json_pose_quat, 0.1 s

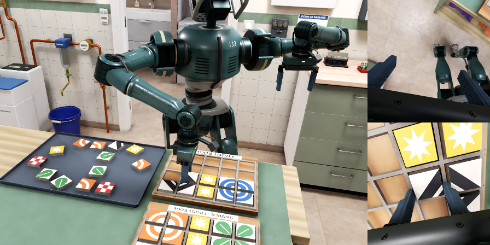R 478 -218 36, 0 -1 -100, 89 -46 1, 50. L 319 241 244, 0 1 -100, -22 -98 0, 110. Base. Camera 1247 -456 640, -85 25 -46, 26 96 3
{"right": {"position": [0.478, -0.218, 0.036], "rotation": [0.005, 0.856, 0.517, -0.002], "gripper": 0.050}, "left": {"position": [0.319, 0.241, 0.244], "rotation": [0.002, -0.994, 0.109, 0.002], "gripper": 0.110}, "base": [0.000, 0.000, 0.000]}

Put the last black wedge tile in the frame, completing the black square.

{"right": {"position": [0.478, -0.218, 0.038], "gripper": 0.062}, "left": {"position": [0.319, 0.241, 0.245]}}
